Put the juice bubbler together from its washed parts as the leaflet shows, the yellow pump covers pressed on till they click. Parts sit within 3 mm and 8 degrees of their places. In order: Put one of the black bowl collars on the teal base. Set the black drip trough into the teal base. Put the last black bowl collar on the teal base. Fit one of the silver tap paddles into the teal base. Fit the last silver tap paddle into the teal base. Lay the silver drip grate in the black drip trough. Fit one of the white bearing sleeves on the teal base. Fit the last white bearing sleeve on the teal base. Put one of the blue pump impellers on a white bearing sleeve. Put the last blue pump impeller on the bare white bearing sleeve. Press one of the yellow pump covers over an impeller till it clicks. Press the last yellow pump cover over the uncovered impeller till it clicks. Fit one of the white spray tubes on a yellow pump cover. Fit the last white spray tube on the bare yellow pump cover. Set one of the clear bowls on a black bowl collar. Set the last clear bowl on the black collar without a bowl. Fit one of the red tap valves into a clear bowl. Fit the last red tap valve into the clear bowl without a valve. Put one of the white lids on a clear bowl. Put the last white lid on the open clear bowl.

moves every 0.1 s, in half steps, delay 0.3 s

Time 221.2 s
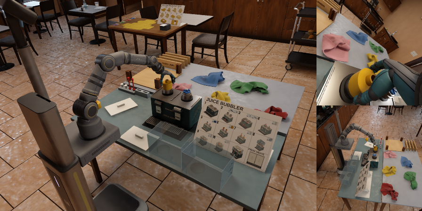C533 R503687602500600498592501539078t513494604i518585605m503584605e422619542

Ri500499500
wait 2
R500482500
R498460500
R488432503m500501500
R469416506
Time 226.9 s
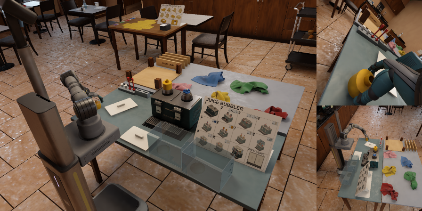C533 R362739634500600501592500539075t513496604i518583605m504583605e360648559

Rt500506500i500496500m500495500
hold
Ri500496500
Rt500505500i500496500m500495500
Rt500506500i500496500m500495500
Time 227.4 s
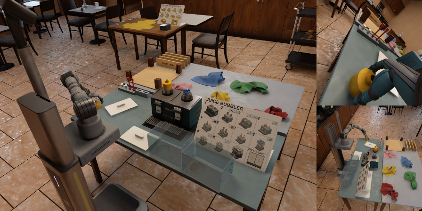C533 R362739634499600501592500539068t513500604i518580606m504580605e360648559

Rt500506500i500496500m500495500
Rt500501500i500496500m499500500
Rt501518499i500490500m500494499
Rt502536493i499478498m500488498
Rt504550484i499469495m501482497
hold
Rt504548483i499466493m501480496
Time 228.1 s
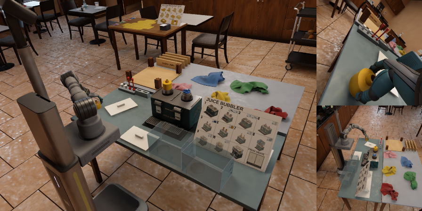C533 R362739634499600501592500539058t513505604i518575605m503575605e360648559

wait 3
R502500498
R504490498
R506476497
R521452494
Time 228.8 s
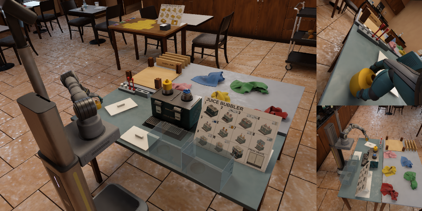C533 R362739634499600501592500539055t513507605i518575605m503575605e360648559

R540432486500502500500
R565418479500504500500
R586414472
R602418468498506500500
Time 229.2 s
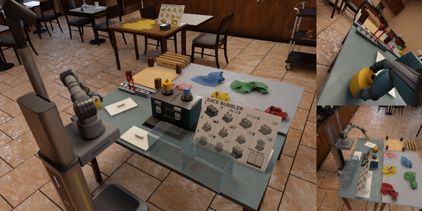C533 R365733633499600501592500538055t513507605i518575605m503575605e361642557

R613426465498506500500
R617434463498506500500
R619438461500506500500
R619442461
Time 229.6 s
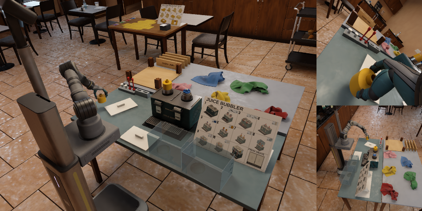C533 R381719628499600501593500536055t513507605i518575605m503575605e368627552

R621442462500506500500
R621444462
R621444460498506500500
R621444460498506500500
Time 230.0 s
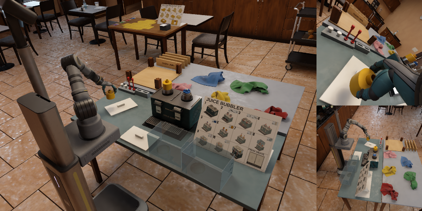C533 R401709622499600501594501533055t513507605i518575605m503575605e376617546

R621444460500506500500
R621444462500506500500
R621446462
R621444462500506500500
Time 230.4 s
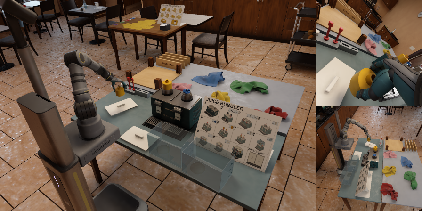C533 R421700615499600501595501530055t513507605i518575605m503575605e385610540

R621444462
R621444462500506500500
R621444462
R621444462500506498500
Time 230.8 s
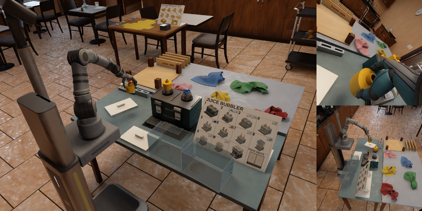C533 R442691609499600501596501527055t513507605i518575605m503575605e392606535

R621444460500506498500
R621444460500506500500
R621446462500506500500
R623446462
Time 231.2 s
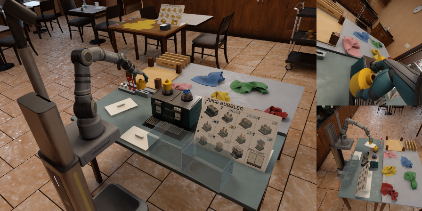C533 R462681603499600501597500524055t513507605i518575605m503575605e398605532

R621446462500504498500
R621444462500504500500
R621444462500506500500
R623448462500506500500
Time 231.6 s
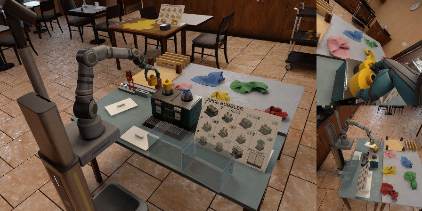C533 R483672596499600501598501522055t513507605i518575605m503575605e405607533

R623452460500506498500
R626464458502506498500
R628482458
R621512460502504500500t503548482
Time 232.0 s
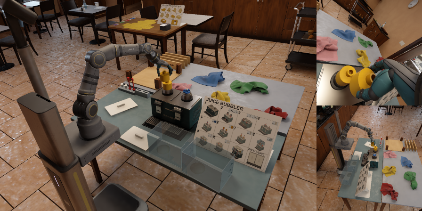C533 R504663590499600500598501518055t513507605i518575605m503575605e416612536

R611542467500504500500
R588560472
R563562481500504498500
R538552488
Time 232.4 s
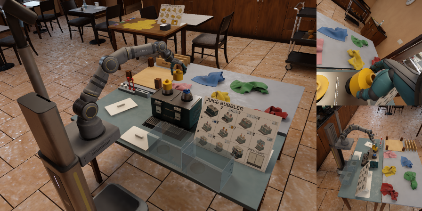C533 R524663583498600501599502516055t512507605i518575605m503576605e431623538

R519540494
R508528497
R504518498
R502512500
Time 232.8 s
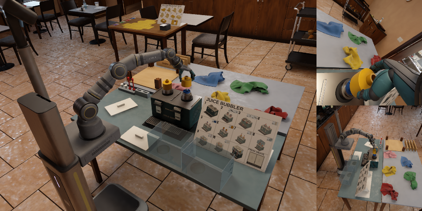C533 R533673580499600501599501514055t512507605i518575605m503576605e438630538

hold
hold
hold
hold
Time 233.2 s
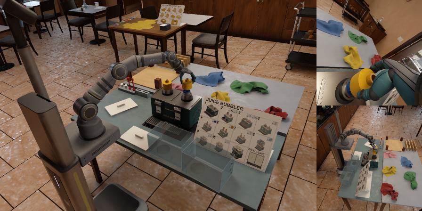C533 R533676580499600501599501514055t512507605i518575605m503576605e438630538

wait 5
R498516500502500500500
R496534500502500502500
R496552500
R498558500t506547482
R498554500
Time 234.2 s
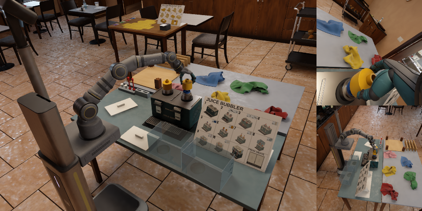C533 R533678580499600501599501514055t511507605i518575605m503576605e438630539

R498542498
R500532498
R500528498
R500532500
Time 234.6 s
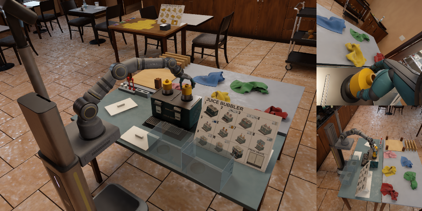C533 R533687581499600502599501514055t513507604i518575605m503575605e438631539

R500536500
hold
hold
hold
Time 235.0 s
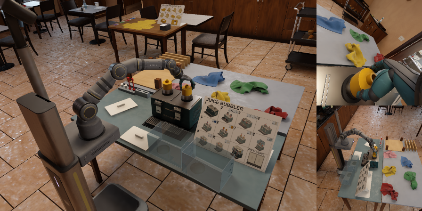C533 R533687581500600502599500514055t513507604i518574605m503575605e438631540

R500522500
R500510500
R500504500
R500498500
R500494500
R500492500
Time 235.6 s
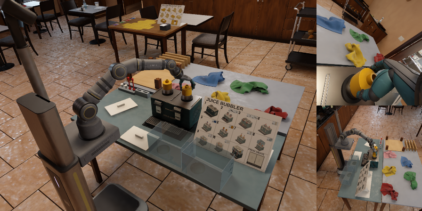C533 R533687581500600502599500514055t513507604i518574605m503575605e438631540

hold
R498492500
hold
hold
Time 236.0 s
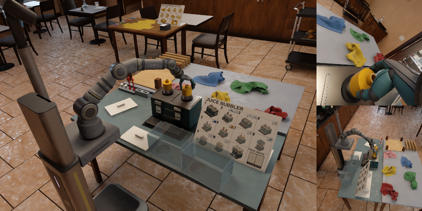C533 R533687581499600502599501514055t513507604i517574605m503575605e438631539

hold
R498496498
R498500498t503539490i500475497m500486498
Rt501514499i500491500m500495500
Rt500499500i500501500m500501500
Rt500499500i499501500
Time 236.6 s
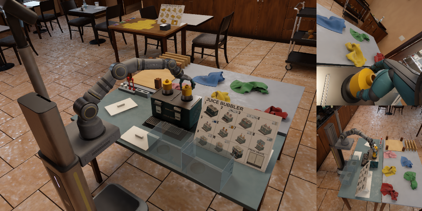C533 R533687581499600502599501514056t513507604i518574605m503575605e437631539

R498500500t500499500i499502500m500502500
Rt500499499i500502500m500502500
Rt500495499i500505500m500505500
Rt500489499i500511499m501512500
Rt500490500i500509499
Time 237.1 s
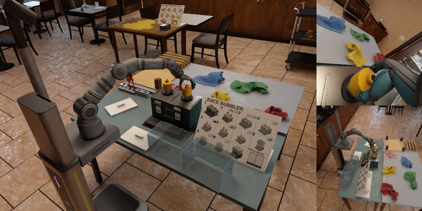C533 R533687581499600502599501514061t513504604i517578605m503578605e438631539

Rt500494501i500505500m500506500
Rt500499501i500499501m500499500
Rt500502501i500497501m500496500
Ri500495500m500495500
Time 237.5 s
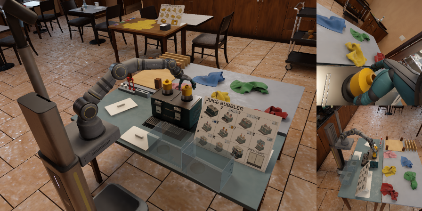C533 R533687581498600502599502514081t513494604i518587604m504589605e438631539

Ri500496500m500496500
hold
hold
R500484500
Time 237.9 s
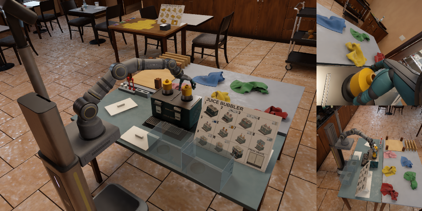C533 R533687581498600502599502514075t513495605i517582605m503584605e438631539

R500466500
R493440505502498500500
R482424512502496500500
R458420531500490500500
R434430549500484500500t500502500i500497500m500497500
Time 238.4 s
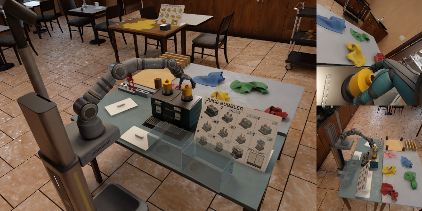C533 R533684581498600502599501514074t513496605i517582605m503583605e437630539

R412456564500482500500t500508500i500491500m500491500
R401478571500480500500t500511500i500488500m500488500
R397502573498482500500t500511500i500488500m500488500
R397514575498480500500t500510500i500489500m500488500
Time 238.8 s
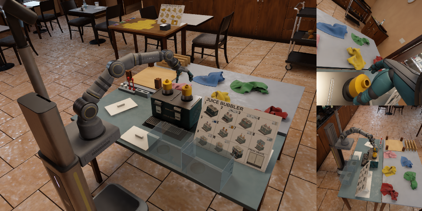C533 R523671588498600502598501521069t513498605i517579605m503580605e431623539

R399526575500482500500t500510500i500495500m500495500
R399530575500480500500t500503500i500495500m500495500
R401538573500480500500t500503500m500497500
R403544569500480500500t500499500i501500500m500499500
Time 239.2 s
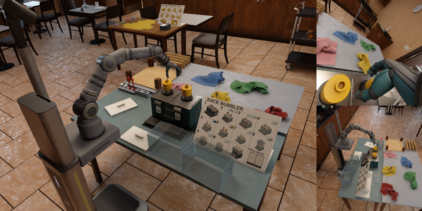C533 R506672600499600501595501532043t513511605i517566605m503566605e421617540

R412552562500482500500t500511498i500493499m500497499
R425558554500484500500t500502500i500499500m500499500
R443556540500486502500t500508499i500494500m500497500
R461548528500490502500t500498500i500503500m500500501
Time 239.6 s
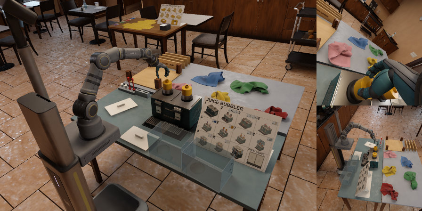C533 R491678611499600501591500542039t513513605i518564605m503564605e414615543

R476536517500492500500t500498500
R487526511m500501500
R491518507500496500500
R496512504
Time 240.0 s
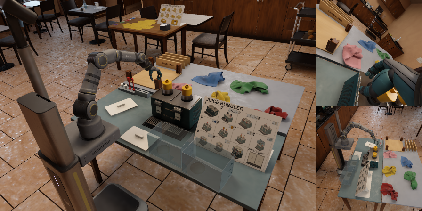C533 R481687618499600501587501549031t513518604i518561605m504562605e411617545

R498506502
R500502500
hold
hold
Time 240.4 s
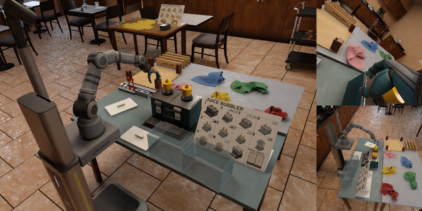C533 R479690619499600501586501550035t513516604i518563605m503563605e411617546

B502503500
B509513500
B518526500
B526538500
B531546500
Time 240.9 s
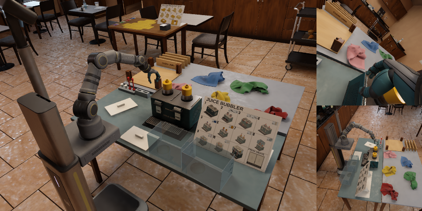C533 R479690620499600501586501550035t513516604i518563605m503563605e411617548

B534550500
B533548500
B528541500
B520529500
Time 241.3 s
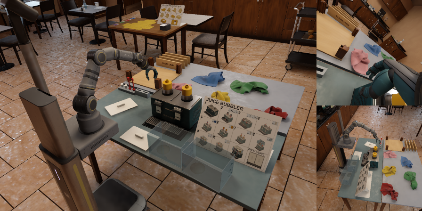C533 R473691638499600501586501550035t513516604i518563605m503563605e404617568

B511516500
hold
hold
hold
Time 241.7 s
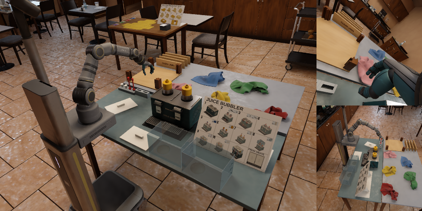C533 R467691656499600501586501550035t513516604i518563605m503563605e399617583

hold
hold
hold
R487500509500498500500
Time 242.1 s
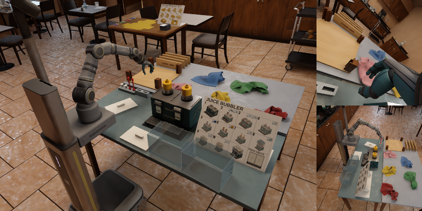C533 R467691655499600501586501550035t513516604i518563605m503563605e399617583

R471500521500496500500
R443500542500492500500
R423500558500488500500
R405500572500486500500
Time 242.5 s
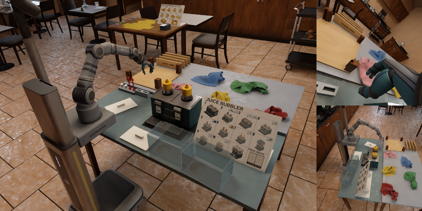C533 R465691657499600501586501551035t513516604i518563605m503563605e398617583

R395502576500484500500
R390502580500484500500
R388502582500482500500
R390506582500482500500
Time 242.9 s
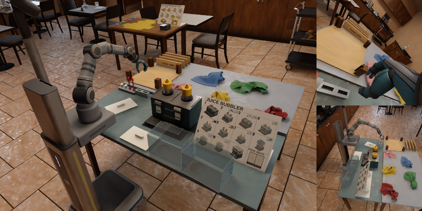C533 R450691668499600501582501557035t513516604i518563605m503563605e393619586

R390514580500482500500
R396532577500484498500
R403554571500484498500
R421582559500484500500
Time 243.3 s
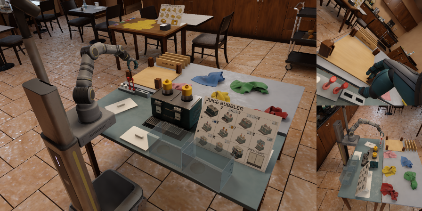C533 R429692683499600500575501567035t513516604i518563605m503563605e387623592

R441606543500482500500
R463620528502482500500
R480620514502484500500
R491604505502486500500
